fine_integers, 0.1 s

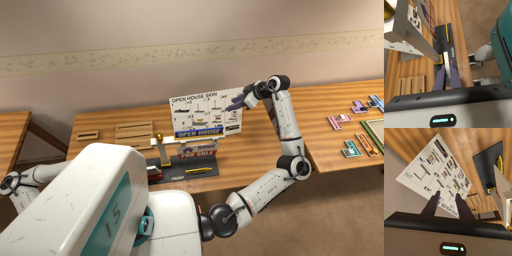R 532 -420 314, 34 40 -85, -76 65 0, 50. L 304 24 203, 10 -55 -83, -99 -1 -11, 12. Base. Camera 34 -135 1008, 49 -9 -87, -15 -99 2
53172,-41990,31416,-10942,23900,3100,4974,30406,2368,20343,19110,-19482,6880,1151,0,0,0

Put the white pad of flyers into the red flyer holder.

53155,-41961,31399,-10942,23900,3100,4974,30488,2292,20048,19050,-19557,6730,763,-3,-4,3
